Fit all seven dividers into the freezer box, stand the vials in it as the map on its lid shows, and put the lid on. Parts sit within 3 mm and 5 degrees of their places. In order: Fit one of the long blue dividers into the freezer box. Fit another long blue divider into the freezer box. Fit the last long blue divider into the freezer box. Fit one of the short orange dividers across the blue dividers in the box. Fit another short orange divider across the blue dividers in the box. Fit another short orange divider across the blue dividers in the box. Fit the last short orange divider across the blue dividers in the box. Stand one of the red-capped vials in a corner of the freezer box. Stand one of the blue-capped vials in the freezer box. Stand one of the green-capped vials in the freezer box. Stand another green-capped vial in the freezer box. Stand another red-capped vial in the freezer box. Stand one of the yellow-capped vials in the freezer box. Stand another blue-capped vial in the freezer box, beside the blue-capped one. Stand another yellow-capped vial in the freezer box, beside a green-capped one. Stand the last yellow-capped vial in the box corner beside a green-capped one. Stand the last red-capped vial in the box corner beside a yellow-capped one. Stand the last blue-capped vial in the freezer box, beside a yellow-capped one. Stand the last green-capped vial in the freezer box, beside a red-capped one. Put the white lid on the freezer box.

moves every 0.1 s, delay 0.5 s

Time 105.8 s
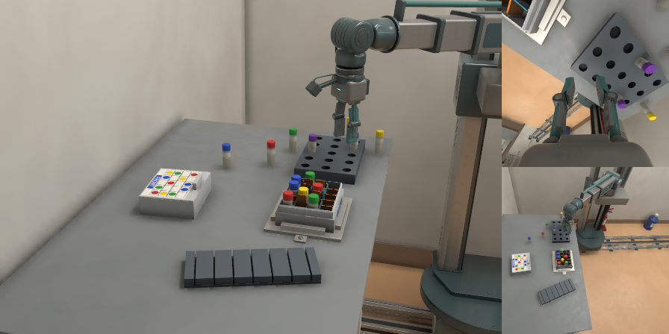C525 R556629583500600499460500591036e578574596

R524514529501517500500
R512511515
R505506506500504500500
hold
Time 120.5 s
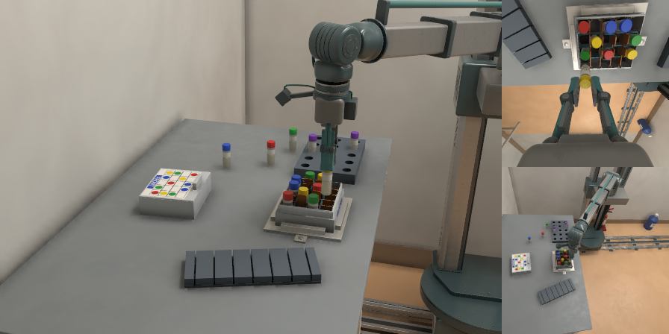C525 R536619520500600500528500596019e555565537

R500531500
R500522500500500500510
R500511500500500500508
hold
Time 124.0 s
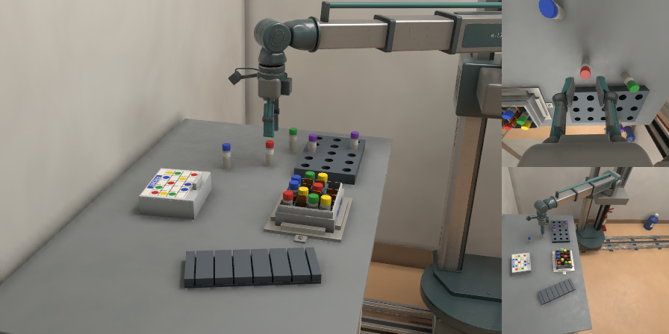C525 R512634601500600499528501596036e535578610

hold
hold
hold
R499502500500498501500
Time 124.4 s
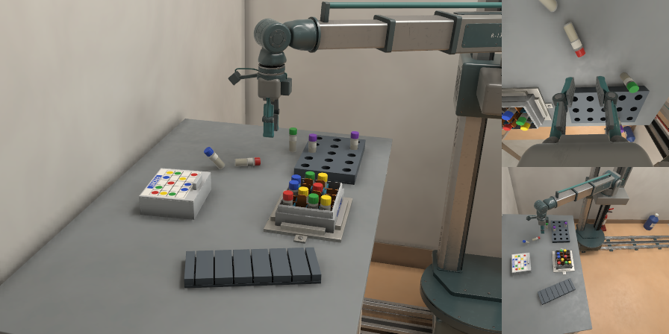C525 R512634601500600500528500596036e535578610

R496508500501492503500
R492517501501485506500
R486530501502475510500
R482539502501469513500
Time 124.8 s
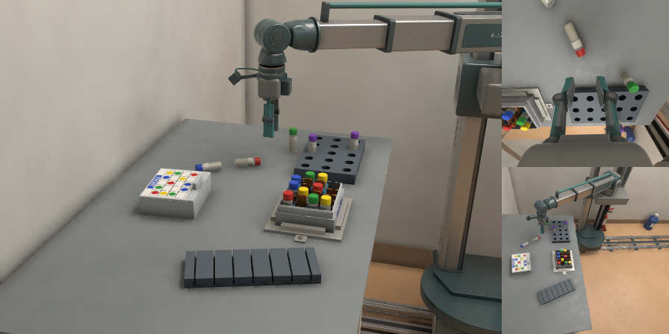C525 R512634601500600500528500596036e535578610

R483540501501473511500
R488534501500483507500
R493527500
R496521500500498502476
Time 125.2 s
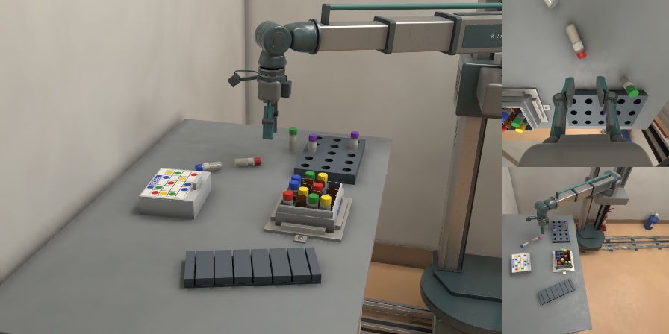C525 R511636601497600500521500598036e536580609

R498514500
hold
hold
hold
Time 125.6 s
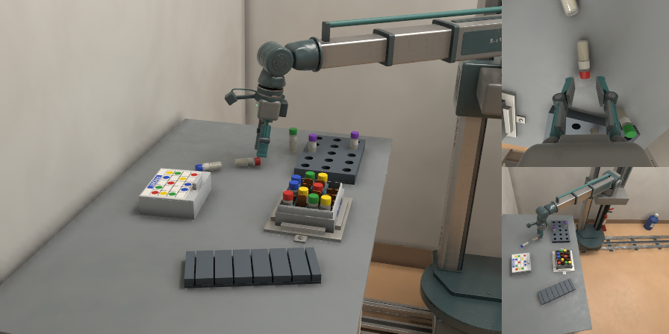C525 R506648601486599498491500600036e537591611

hold
hold
hold
R501491500500500500504
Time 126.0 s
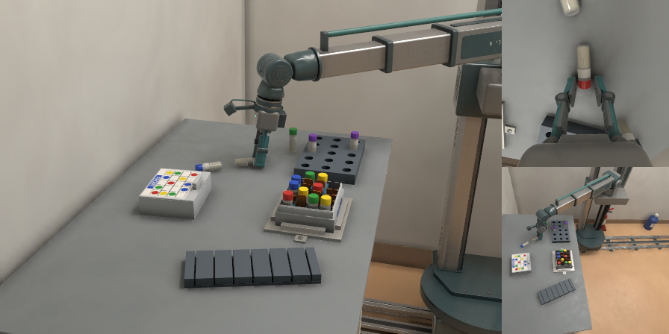C525 R504654601484599498489500599025e537596611

R503481500
R506468498501498501500
R509461495503494502500
R513460487509485506500
R516464479515476509500
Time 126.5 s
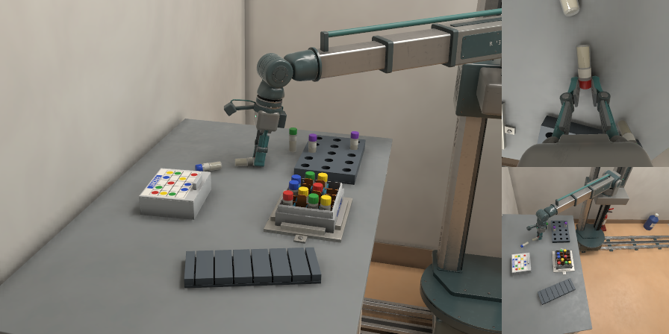C525 R505653601484599498489500599019e537596611

R519470472520469511500
R519473469523467511500
R519476469525467510500
R519478468526467509500
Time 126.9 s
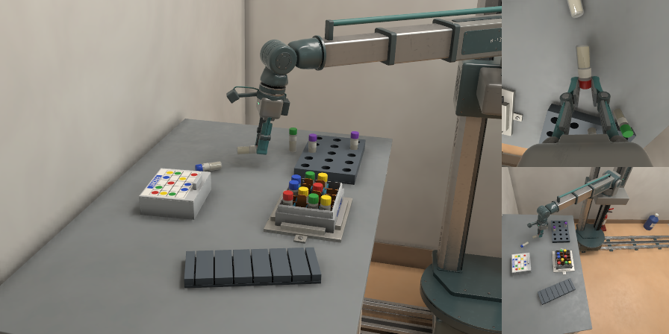C525 R506644601483598499486498599019e539589610

R520480469527468507500
R520481469529469506500
R520483469530470505500
R519484468531471504500
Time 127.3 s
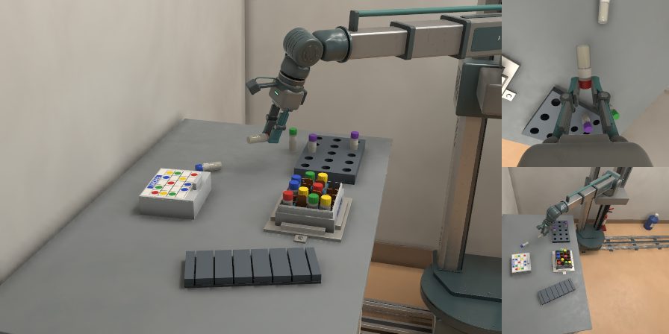C525 R513633592469594512456474586019e551581598

R519486468532472502500
R519487469534474501500
R520489469535475500500
R520491469536477499500
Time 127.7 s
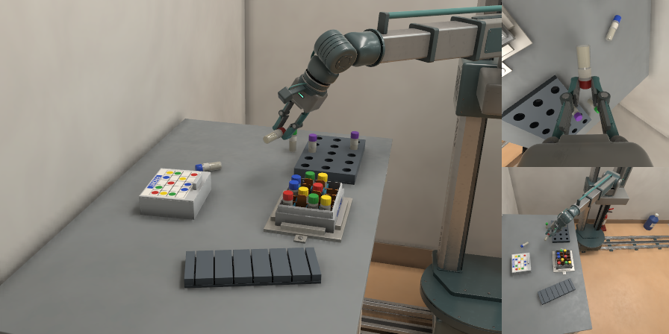C525 R519627582453585526433447552019e565580583

R520492468537478498500
R520493468538480498500
R520494468538482497500
R520496468539484496500
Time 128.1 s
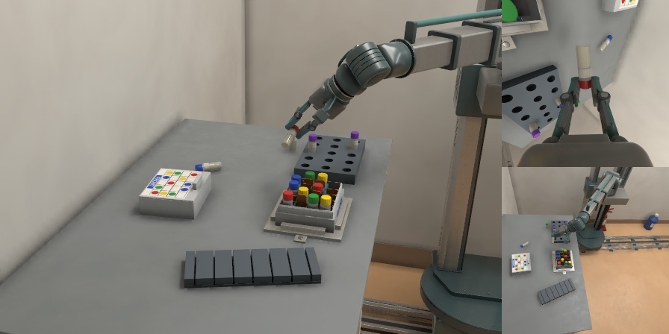C525 R526622572440571538425434506019e578582568

R520498468539486495500
R520499468540487494500
R520500469540489494500
R519502470539491494500
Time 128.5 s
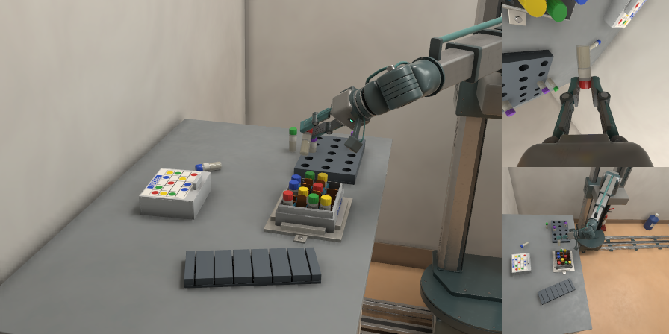C525 R533619561430553548429442460019e589588554

R515508477530494495500
R509512485520497497500
R504511494
R501506498
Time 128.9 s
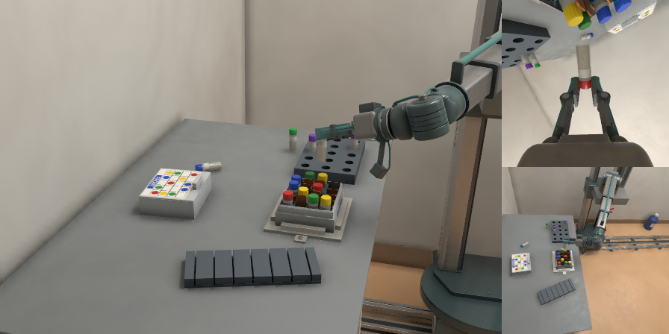C525 R540618551423532555436471429019e598597541

hold
hold
R501506500500500501500
R502511499500500502500
